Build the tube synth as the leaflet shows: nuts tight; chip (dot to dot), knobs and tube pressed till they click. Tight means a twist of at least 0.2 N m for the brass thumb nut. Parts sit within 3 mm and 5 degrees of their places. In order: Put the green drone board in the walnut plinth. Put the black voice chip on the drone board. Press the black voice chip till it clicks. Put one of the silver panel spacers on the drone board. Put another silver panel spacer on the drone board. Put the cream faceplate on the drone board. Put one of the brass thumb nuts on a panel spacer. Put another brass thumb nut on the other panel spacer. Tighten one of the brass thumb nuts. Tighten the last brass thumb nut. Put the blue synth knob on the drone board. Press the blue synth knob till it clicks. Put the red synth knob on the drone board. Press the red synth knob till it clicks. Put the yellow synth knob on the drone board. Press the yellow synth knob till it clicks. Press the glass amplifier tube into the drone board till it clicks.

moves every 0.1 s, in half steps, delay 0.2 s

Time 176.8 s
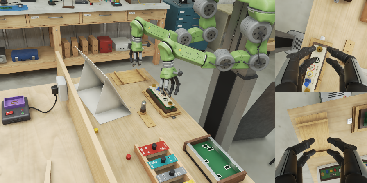C533 R512675611500600500529500404033t518476646i518524647m482524647r482476647e584631627 L561675524518596479423500436028t518522646i518478647m482478647r482522647e625627542

L535500385515500514500
L534500388515500514500
L531498392515500514500
L528498409510500512500
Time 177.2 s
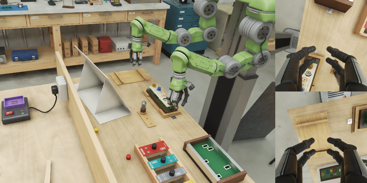C533 R512675611500600500529500404033t518476646i518524647m482524647r482476647e585631627 L568675500508599491423501436028t518522646i518478647m482478647r482522647e631633535

L522500431508500509500
L515500459505500505500
hold
hold
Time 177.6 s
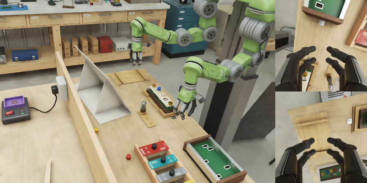C533 R512675611500600500529500404033t518476646i518524647m482524647r482476647e585631627 L572675483500600500423500436028t518522646i518478647m482478647r482522647e631635528

hold
hold
hold
L500500502
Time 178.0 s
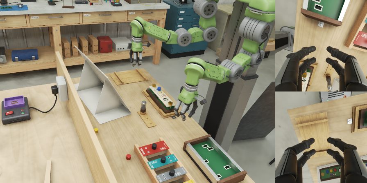C533 R512675611500600500529500404033t518476646i518524647m482524647r482476647e585631627 L572675482500600500423500436028t518522646i518478647m482478647r482522647e631635527

hold
L501498504
hold
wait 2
B506505500
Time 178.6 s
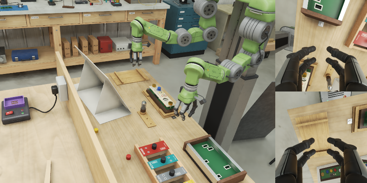C533 R512675611500600500529500404033t518476646i518524647m482524647r482476647e585631627 L572675482500600500423500436028t518522646i518478647m482478647r482522647e631635527

B516515500
B527525500
B535533500
B541539500
